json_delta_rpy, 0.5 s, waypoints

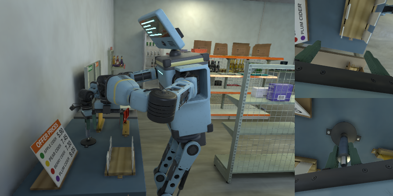R 563 -1 111, 1 -1 -100, 44 -90 1, 24. L 401 306 250, -1 0 -100, -100 2 1, 110. Base. Camera 313 1137 619, -11 -96 -26, -99 10 4

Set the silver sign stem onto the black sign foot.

{"right": {"position": {"x": -2.2, "y": -1.8, "z": -14.0}, "rotation": {"roll": 0.0, "pitch": -0.2, "yaw": 0.0}, "grip": 0.00}, "left": {"position": {"x": -0.5, "y": 0.6, "z": -0.8}, "rotation": {"roll": -0.1, "pitch": 0.0, "yaw": 0.1}}, "base": {"forward": 0.1, "left": 0.1, "turn_left": 0.0}}
